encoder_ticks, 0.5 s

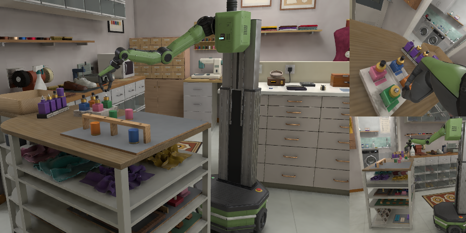R joints 49 26 47 -66 29, 673 -479 1017, 0 0 -100, 71 -70 0, 4, tips 15 33 124, 16 58 125, 6 45 63, -10 43 56. Torso joints 828. Base. Camera 1807 851 1260, -78 -58 -24, -59 81 -2
2609,2349,2585,1295,2376,4,15,33,124,16,58,125,6,45,63,-10,43,56,828,0,0,2048

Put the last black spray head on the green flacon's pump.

2615,2343,2570,1320,2344,0,16,42,122,17,49,123,6,44,63,-10,42,57,828,0,0,2048
